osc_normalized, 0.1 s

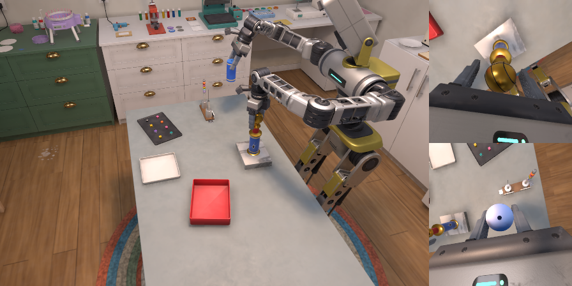R 441 -351 1109, 43 -2 -90, -5 -100 0, 44. L 430 -29 1002, 0 1 -100, -76 -64 0, 80. Base. Camera 906 973 1787, -21 -74 -64, -96 28 0

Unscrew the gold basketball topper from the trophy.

[0.000, 0.000, 0.000, 0.000, 0.000, 0.000, 0.38, 0.000, 0.000, 0.000, 0.000, 0.000, 0.000, 0.27, 0.000, 0.000, 0.000]
